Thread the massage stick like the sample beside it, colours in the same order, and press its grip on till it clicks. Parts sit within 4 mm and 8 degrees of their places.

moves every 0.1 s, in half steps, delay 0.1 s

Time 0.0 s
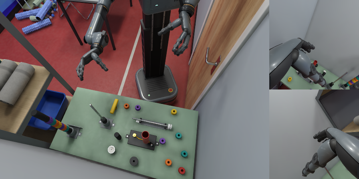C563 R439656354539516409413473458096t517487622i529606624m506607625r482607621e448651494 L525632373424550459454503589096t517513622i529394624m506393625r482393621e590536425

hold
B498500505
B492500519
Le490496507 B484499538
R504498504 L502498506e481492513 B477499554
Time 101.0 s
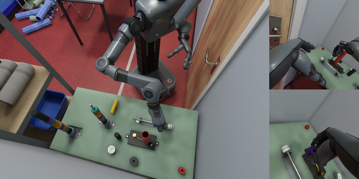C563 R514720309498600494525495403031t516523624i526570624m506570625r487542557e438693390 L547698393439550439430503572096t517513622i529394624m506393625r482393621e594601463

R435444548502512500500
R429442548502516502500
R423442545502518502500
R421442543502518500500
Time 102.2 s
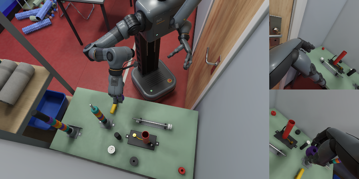C563 R464684335496600496481495402031t516523624i526570624m506570625r486543556e418690415 L547698393439550439430503572096t517513622i529394624m506393625r482393621e594601463

R406452500500534500500e480452525
R414456493500532502500e492466507
R423460485500530502500e498472496
R429466479500528502500
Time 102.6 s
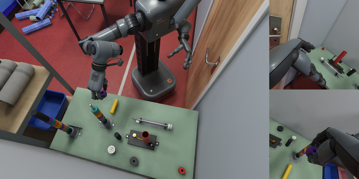C563 R444674335496600498457496410031t516523624i526570624m506570625r486543556e414681419 L547697393439550439430503572096t517513622i529394623m506393625r482393621e594601463

R435470478500528502500
R446474474500526502500t503516496m500492497
R460478471500522500500
R482486473500518500500
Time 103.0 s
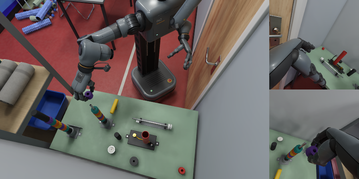C563 R429667330495600499440496420031t516523624i526570624m506570625r486543556e415674416 L547697393439550439430503572096t517513622i529394624m506393625r482393621e593601463

R500494476500512502500
R503498484500506502500
hold
R500500502498500500500
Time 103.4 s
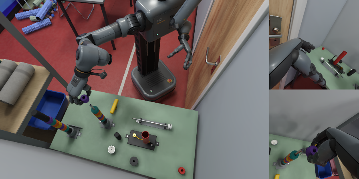C563 R427665325494600500432496427031t517523623i526570625m506570624r486543556e416669413 L547698393439550439430503572096t517513622i529394623m506393625r482393621e593601463

hold
hold
R513500491
R523502481
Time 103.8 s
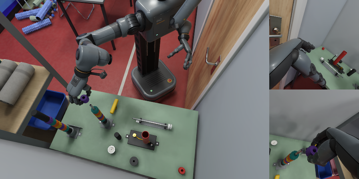C563 R427665325495600499432496427031t517523623i526570625m506570624r486543556e417668413 L547697393439550439430503572096t517513622i529394623m506393625r482393621e593601463

R525504480
R521504483
R513502491
hold
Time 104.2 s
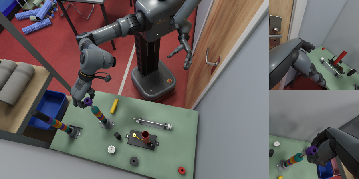C563 R432666321494600499432496427031t517523623i526570625m506570624r486543556e418665412 L547698393439550439430503572096t517513622i529394624m506393625r482393621e593601463

R498500502t501515497
hold
R502500502
R506502502
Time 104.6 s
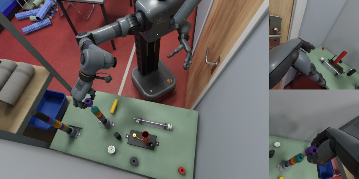C563 R432666321495600499432496427031t517522624i526570625m506570624r486543556e418665411 L547698393439550439430503572096t517513622i529394623m506393625r482393621e593601463

R510502503
R506504502
R502506500
R498510498
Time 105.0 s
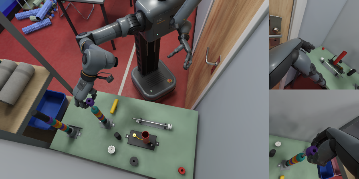C563 R434667321494600499432496427031t517522624i526570624m506570624r486543556e418665412 L547698393439550439430503572096t517513622i529394623m506393625r482393621e593601463

R494510500
R494510500
R496508500
R500510500t500516496m500493498
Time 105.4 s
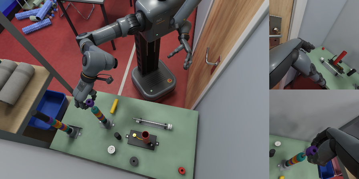C563 R433669321495600499432496427031t517522624i526570624m506570624r486543556e417667412 L547698393439550439430503572096t517513622i529394624m506393625r482393621e593601463

hold
R504502500
hold
hold
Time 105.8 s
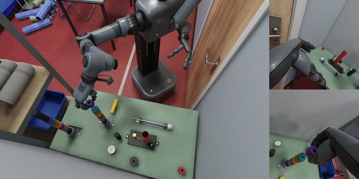C563 R433671321495600499432496427031t516523623i526570624m506570624r486543556e417667412 L547698393439550439430503572096t517513622i529394623m506393625r482393621e593601463

R500500500
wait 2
R498500502e498494506
Re498492506
Rt503515496
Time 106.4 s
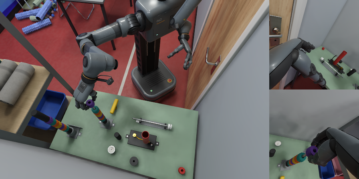C563 R433671321494600499432496427031t516523623i526570624m506570624r486543556e417667413 L547698393439550439430503572096t517513622i529394623m506393625r482393621e593601463

hold
hold
R500522500
R502544502
